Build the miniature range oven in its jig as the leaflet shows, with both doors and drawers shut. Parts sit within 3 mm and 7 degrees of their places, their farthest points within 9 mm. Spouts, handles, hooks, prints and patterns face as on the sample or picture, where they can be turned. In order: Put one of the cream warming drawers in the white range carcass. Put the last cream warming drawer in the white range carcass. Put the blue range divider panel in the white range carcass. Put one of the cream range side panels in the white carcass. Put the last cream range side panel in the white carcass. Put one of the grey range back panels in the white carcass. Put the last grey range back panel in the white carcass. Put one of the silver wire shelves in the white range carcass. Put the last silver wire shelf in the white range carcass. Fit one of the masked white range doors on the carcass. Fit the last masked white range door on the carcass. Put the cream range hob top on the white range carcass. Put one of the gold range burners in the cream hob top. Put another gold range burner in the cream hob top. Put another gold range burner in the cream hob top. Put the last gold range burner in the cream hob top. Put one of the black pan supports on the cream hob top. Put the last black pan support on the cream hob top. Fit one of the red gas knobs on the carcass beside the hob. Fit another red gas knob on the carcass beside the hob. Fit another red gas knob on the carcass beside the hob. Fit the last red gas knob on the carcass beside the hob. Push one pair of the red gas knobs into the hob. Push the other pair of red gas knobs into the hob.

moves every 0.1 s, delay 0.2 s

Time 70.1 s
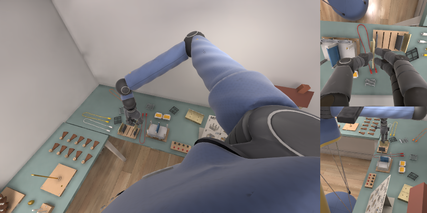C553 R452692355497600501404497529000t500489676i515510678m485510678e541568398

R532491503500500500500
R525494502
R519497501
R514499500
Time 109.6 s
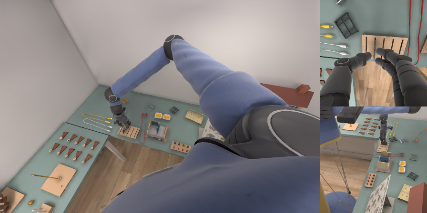C553 R421709358490599503595510472010t500483677i515516679m485516678e516570394

R499504499498500494500
R499505499498500493500e480500495
R499508499499500495500
R499510499
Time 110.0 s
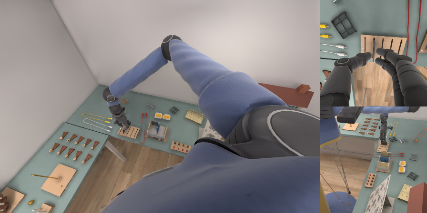C553 R421710358496600500596504472010t500483677i515516679m485516678e509570393

R499510499
R497508500t500504500i500495499m500496500
R497505500t500505500i500494499
R498502499t500505500i500494500m500496500
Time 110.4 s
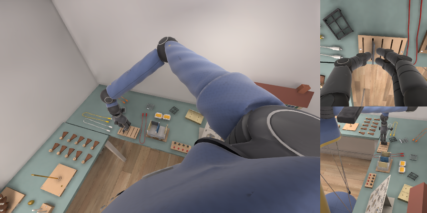C553 R421714358500600500596500472010t500483677i515516679m485516678e508572392

Rt500505500i500495500m500495500
Rt500500499i500501500
Rt500503498i500497498m500499499
Rt500508496i500494497m500496497
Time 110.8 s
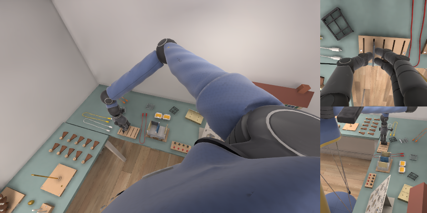C553 R420716358499600500596500472001t500488677i515511679m485512678e507574392

Rt500512495i500491497m500494497
Rt500512495i500491497m500492497
R499495498
R499492498
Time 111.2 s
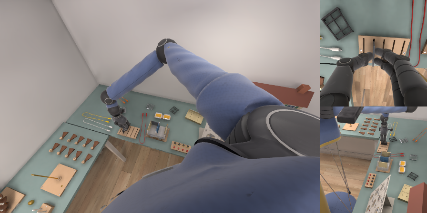C553 R420716358499600500596500472000t500489676i515510678m485511677e507574392

R499491499
R500492499i500491496
R500493499
hold
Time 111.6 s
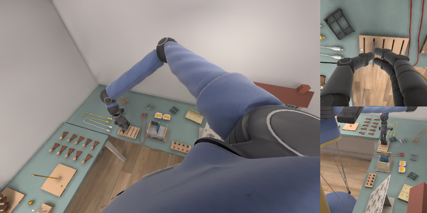C553 R420713358499600500596501472000t500489676i515510678m485511677e507572392

R499497498
hold
hold
hold
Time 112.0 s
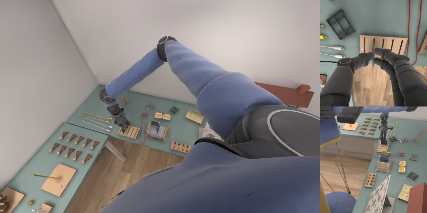C553 R420712358499600500596501472000t500489676i515510678m485511678e507571392

R500499499
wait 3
R500493499
R500485499
R500473499
R502465498500499499500
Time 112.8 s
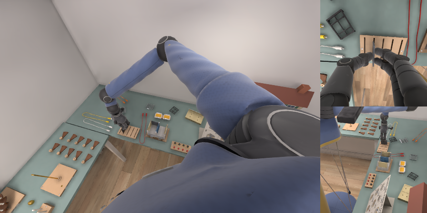C553 R420711358499600500596501472000t500489676i515510678m485511678e507571392

R511462499500494499500e512472506
R522464499500488499500e519470507
R529472500500484499500e524475507
R532481500500482499500e526482506
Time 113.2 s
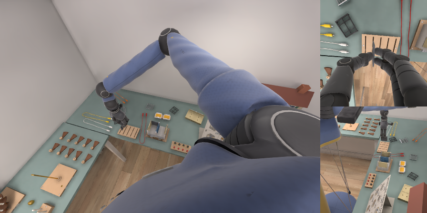C553 R424696358500600500597500478000t500489676i515510678m485511678e513558395

R532487500500482499500e528485506
R532489500501483499500e526486505
R532491499501483499500e528489504
R531491500500482499500e527489503
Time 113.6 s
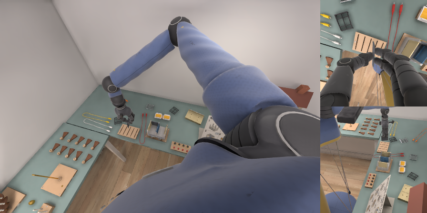C553 R438689359500600501600500504000t500489676i515510678m485511678e525551397

R533493500500482499500e530490503
R532492500500482499500e529490502
R533494499500482498500e527492501
R533497499500483498500e530495501
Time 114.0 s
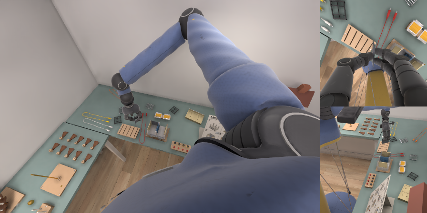C553 R452685359500600502595500531000t500489676i515510678m485511678e537545398

R532495501500483499500e530491500
R532496500500482499500
R532498499501482499500
R532497499501483499500
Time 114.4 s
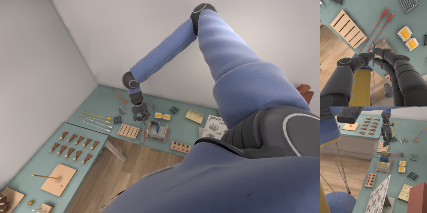C553 R464684360501600502585498552000t500489676i515510678m485511678e546542398

R531498499500483498500e540512497
R532499500500482498500e544517496
R534501500500482498500e541508495
R532500501500483499500e536502494
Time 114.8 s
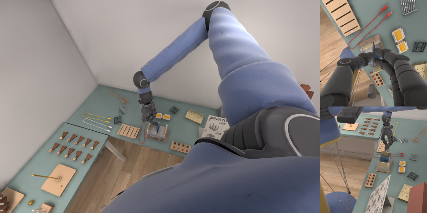C553 R480682360501600503566497575000t500489676i515510678m485511678e565543397

R528504498500485499500e537513493
R524503499501486499500
R521504499501489499500e531515493
R516504500500491499500e525511494
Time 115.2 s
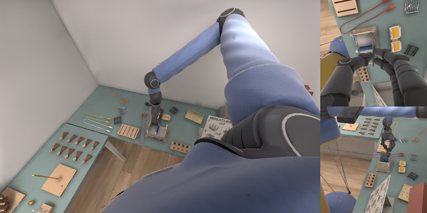C553 R493685360502600504545496589000t500489676i515510678m485511678e579547394

R513505499500493499500
R508504499500495499500
R505504498
R503502499501498500500t500510496m500491496
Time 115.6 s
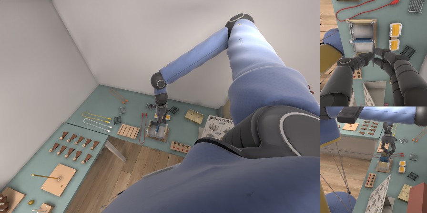C553 R499687361502600504534495594000t500489676i515510678m485511678e585550392

R502501499
hold
hold
hold
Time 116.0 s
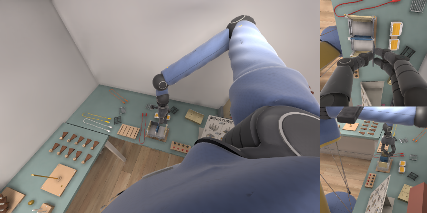C553 R502689361502600505530495595000t500489676i515510678m485511677e587551392

hold
R499501499499500500500
R498505499
R498506499499500500500
R499505499
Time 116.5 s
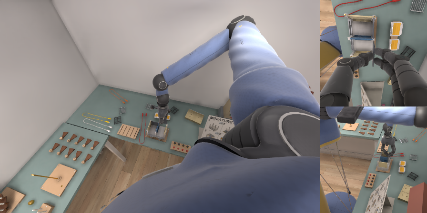C553 R501690361502600504530495595000t500489676i515510678m485510677e587552392

R500504499
R500503499
R499501499
R499500498
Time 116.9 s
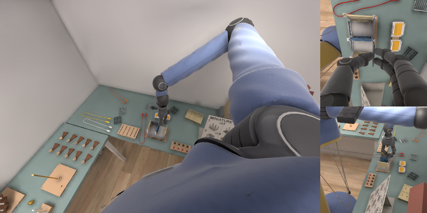C553 R501692361502600503530496595000t500489676i515510678m485510677e587554392

hold
hold
hold
R500503499
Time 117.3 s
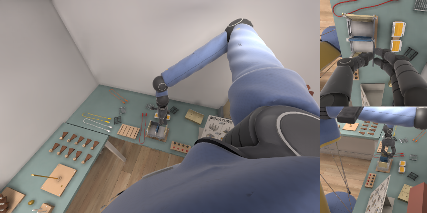C553 R501693361502600503530496595000t500489676i515510678m485510677e586554392

R500508499
R500513498500499500500
R500517498
R500518499e499509500
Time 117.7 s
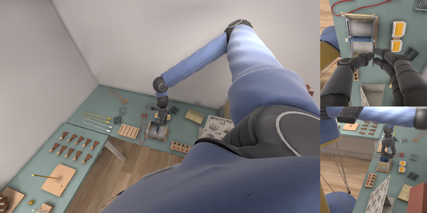C553 R501696361502600503530496595000t500489676i515510678m485510677e586556392

R500517499e498508500
R499513498e501510499
R500509498
R500505499
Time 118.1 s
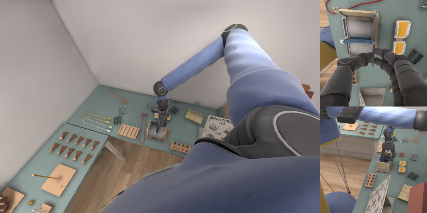C553 R501704361502600503530496595000t500489676i515510678m485510677e584561392

R500504498
R499502498
hold
hold
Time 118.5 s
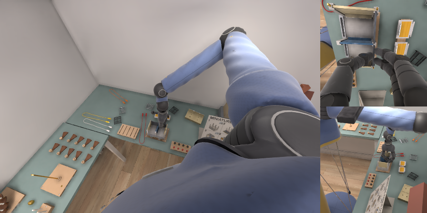C553 R501707361502600503529496595000t500489676i515510678m485510677e584562392

R500498499t500508497i500494498m500494498
R500497499t500503499i500498499m500498499
Rt500499500i500501500m500501500
Rt500498500i500502500m500502500
Rt500497500i500503500m500503500
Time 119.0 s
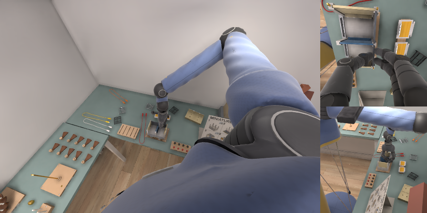C553 R501706361502600503530496595000t500488676i515511678m485511678e584562392

Rt500497500i500503500m500503500
Ri500503500m500502500
Rt500498500
R499495498m500501500
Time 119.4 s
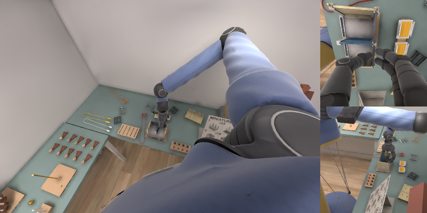C553 R501706361502600503529496595008t500484677i515514678m485515678e584562392

R499491498t500499500i500501500
R500485499t500499500
R500482499
R499484499
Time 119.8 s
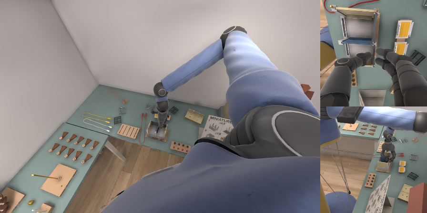C553 R501703361502600503530496595010t500483677i515516678m485515678e585560392

R499489498
R499494499
R499497499
hold
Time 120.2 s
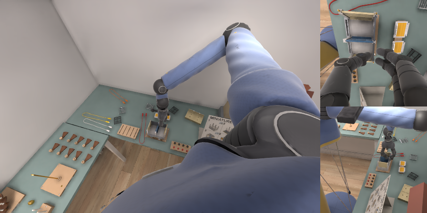C553 R501698361502600503529496595011t500483677i515516678m485515678e586557392

hold
R500496499
R500494499
R500493499
R499493499
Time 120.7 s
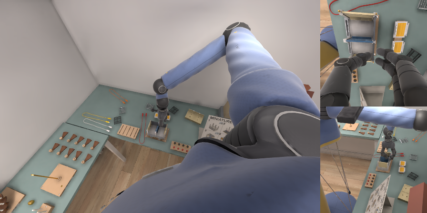C553 R501697361502600503529496595011t500483677i515516678m485515678e586557392

hold
R500498498
R500499498
hold
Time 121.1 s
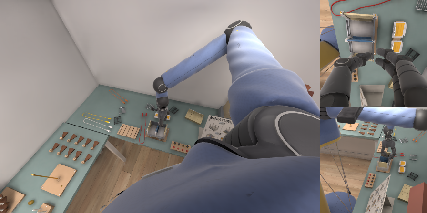C553 R501696361502600503529496595011t500483677i515516678m485515678e586556392

Rt500499500i500501500m500501500
Rt500489504i500511504m500511504
Rt500468507i500533506m500535507
Rt500447505i500556504m500554505
Rt500443498i500557498m500555498
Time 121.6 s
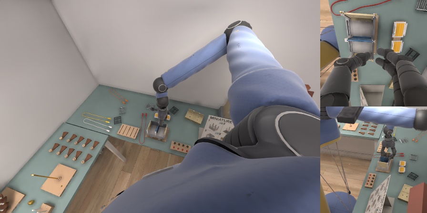C553 R501696361502600503529496595024t500476679i515522681m485522680e586556392

Rt500457493i500543493m500541493
Rm500524493
Rt500490496
hold
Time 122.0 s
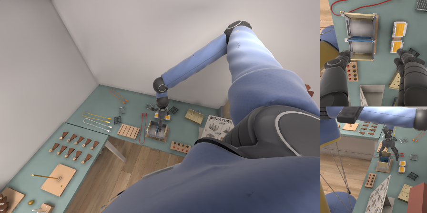C553 R501696361502600503529496595148t500414679i515585680m485583681e586556392

R499498499t500503499i500497499m500497499
R498494501500502500500t500512500i500488500m500488500
R496491504500504500500t500512500i500488500m500488500e501492500
R495490507500506499500t500510500i500489500m500488500
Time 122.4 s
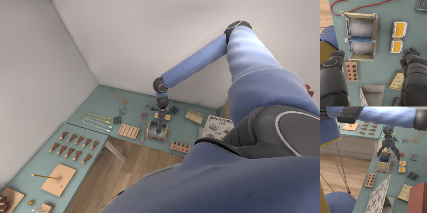C553 R501695361502600503530496595152t500411677i515587678m485587678e586555392

R493491510500507499500t500507500i500489500m500488500
R491493512500509500500t500506500i500489500m500488500
R491496512500510500500t500506500i500489500m500488500
R491499513500510499500t500507500i500489500m500488500
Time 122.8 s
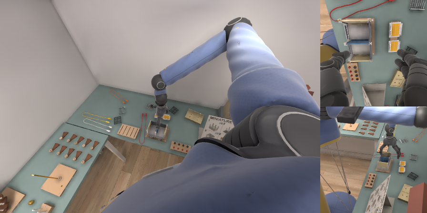C553 R499692365503600503537496593127t500424677i515573678m485572678e585553393

R491500513500510499500t500507500i500489500m500488500
R490501513500510500500t500508499i500489500m500488500
R491502512500510500500t500509499i500489499m500488498
R492503513501510499500t500509500i500488496m500488493
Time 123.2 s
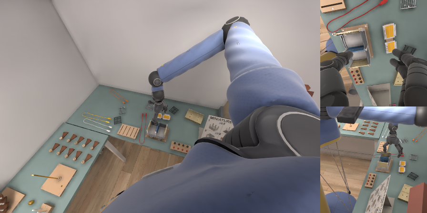C553 R495692371504600502551496586104t500432677i515559678m485557678e582553393

R491503513501509499500t500510500i500488491m500488487
R491503512500509500500t500510500i500487484m500488485
R491503512500509500500t500510499i500488486m500489489e495500502
R492503513501510500500t500512491i500489491m500490494
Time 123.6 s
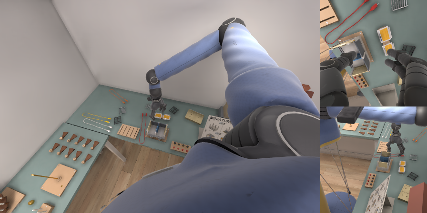C553 R492694377505600501563496577077t500443677i515544674m485541671e578554394

R491503512501510499500t500512486i500490497m500491498
R491504512500509499500t500512484i500488499m500488499
R491505512500509499500t500510490i500489500m500490500
R492505512501510500500t500508495i500495500m500495500
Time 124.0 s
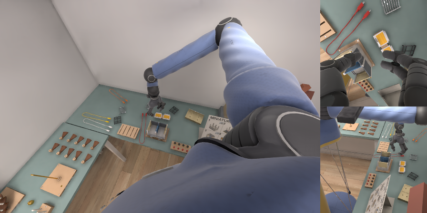C553 R488695383506600500574496567047t500459669i515529660m485528660e575554395

R492505512501509500500t500506499i500496500m500497500
R492505512501509499500t500505500
R491505512501509499500t500505500
R491505512501509500500t500507500
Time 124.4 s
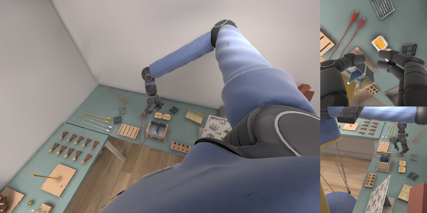C553 R485698389507600499583495556027t500470658i515520660m485519660e571556396

R492505512501509500500t500506500
R492505511500509499500t500506500
R492506511500509499500t500501500i500499500m500499500
R492506512501509499500t500502498i500497499m500497499
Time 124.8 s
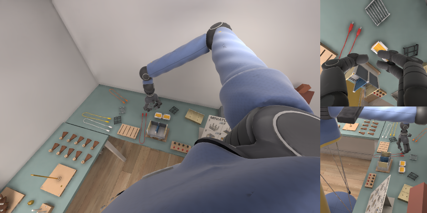C553 R481701396508600499590494542018t500478659i515518660m485518660e566560397

R492506512501509500500t500501500i500499500m500499500
R491506511501509500500t500504499i500498499m500498499
R492506511501509499500t500501501i500501501m500501501
R492506512501509499500e486504501
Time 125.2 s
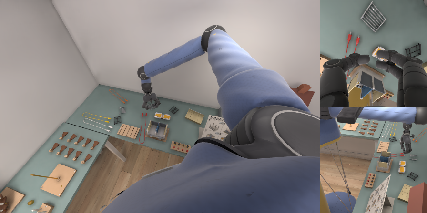C553 R478704401508600498595493531014t500480658i515516659m485516659e563562397

R492506512501509499500e489506500
R492506511501509499500i500501500e488508500
R492507511501508499500m500501500
R492507511501508500500
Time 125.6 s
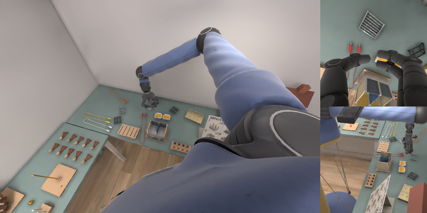C553 R474709407510599497598491516013t500481658i515517660m485517660e556566397

R492506511501509500500
R493506511501509499500
R492507511501508499500
R492508511501508499500
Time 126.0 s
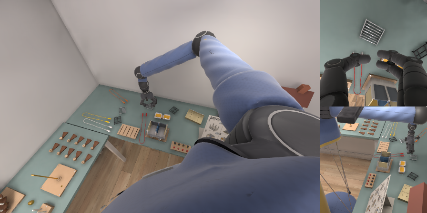C553 R471712412510599496599490503014t500481658i515517660m485518660e551569397

R492508511501508499500
R493507511502508499500
R493508510502508499500
R493508509501508500500
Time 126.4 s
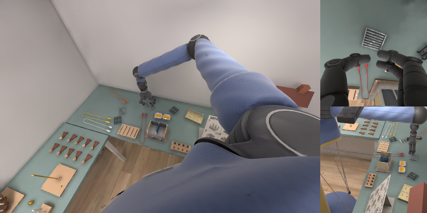C553 R468716418512599495599488490014t500481658i515517660m485518660e545573397

R493509510501508500500
R493509510501508499500
R493509509501507499500
R494510507501506499500
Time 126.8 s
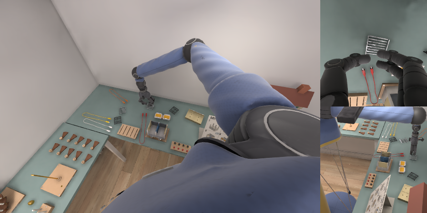C553 R465721423512599495597487478014t500481658i515517660m485518660e540577396

R496510505501505500500
R496506503501503500500
R498503503501502500500
R499502500
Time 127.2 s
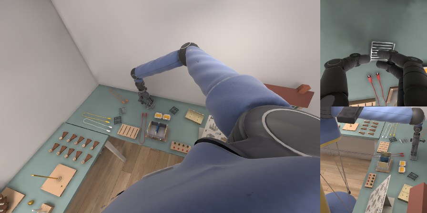C553 R463726426513599494594486470014t500481658i515517660m485518660e536581395

hold
R500499499
hold
hold
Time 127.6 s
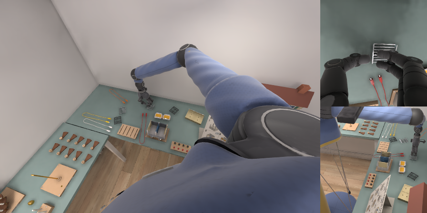C553 R463727427512599495594487468014t500481658i515517660m485518660e535582395

hold
hold
hold
R500498499
R500497499
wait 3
R500503498500501500500
R500507498500502500500
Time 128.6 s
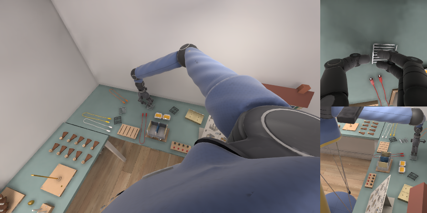C553 R463726427512599495594487468014t500481658i515517660m485518660e535581395

R500507499
R500506499
R500505499
R500505499t500504500i500496500m500496500
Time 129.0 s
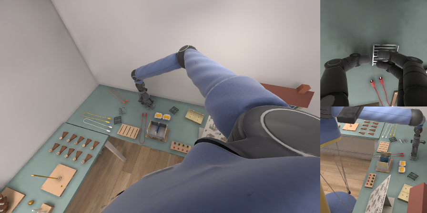C553 R463730427512599494593486467014t500481658i515517660m485518660e534584394

R500503498t500505500i500495500m500495500
R500502498t500505500i500495500m500495500
Rt500504500i500495500m500495500
Rt500503500i500495500m500495500
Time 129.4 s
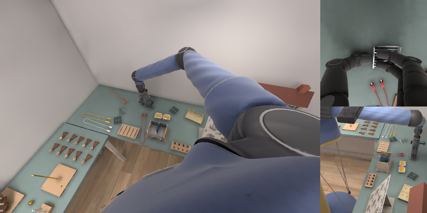C553 R463732427512599494593486467007t500485658i515514660m485514660e534585394

Rt500503500i500495500m500495500
Rt500500499i500499499m500499499
Rt500503497i500498498m500498498
Rt500507495i500496496m500495496
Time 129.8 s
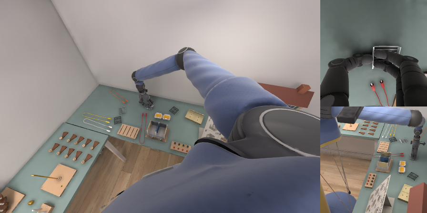C553 R463732427512599494593487467000t500487659i515509660m485510660e534585394

Rt500508495i500494497m500494497
Rt500508496m500494497
R500495498
R500492498i500494497
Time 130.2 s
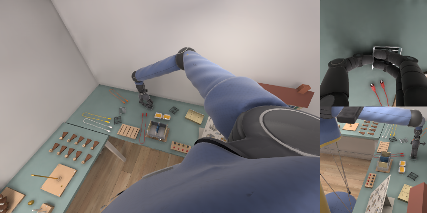C553 R463733427512599494593487467000t500488658i515509659m485509659e534585393

R499492499m500494497
R500494499i500493497
R500496499
hold
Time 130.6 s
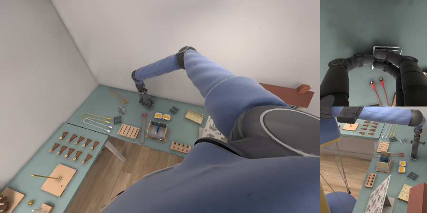C553 R463730427512599494593487467000t500489658i515509659m485509659e534584394

hold
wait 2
R500492496500499500500
R501485492500497500500
R503477485500492501500
